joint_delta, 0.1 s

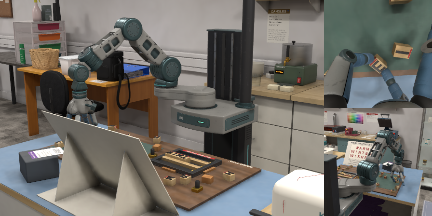R joints 66 -52 38 95 0 48 34, 539 -257 41, 0 0 -100, 66 -75 0, 29, tips 0 -24 158, 123 0 139, 0 24 158, -123 0 139. Torso joints 572. Base. Camera 1594 1189 585, -71 -66 -24, -68 73 -1

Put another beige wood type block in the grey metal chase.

R500500500500500500500485t500502499i498500502m500496499r505500505 B500500500
